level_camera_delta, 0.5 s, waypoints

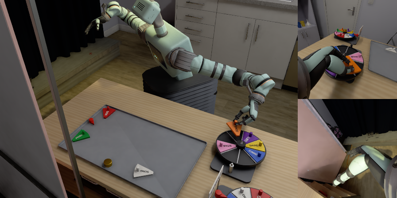R -368 670 1643, -27 42 -87, -84 34 42, 81, tips 13 -10 103, 18 89 104, 3 90 105. L 355 777 885, -76 65 -7, -20 -13 97, 2, tips 13 -28 104, 13 -47 105, 6 -38 53. Base. Camera 881, -1 59 81, 100 2 0

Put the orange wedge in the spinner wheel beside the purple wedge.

R499500500500500500500 L508518505500500500498t501487496i502513495m500500500 B500500500
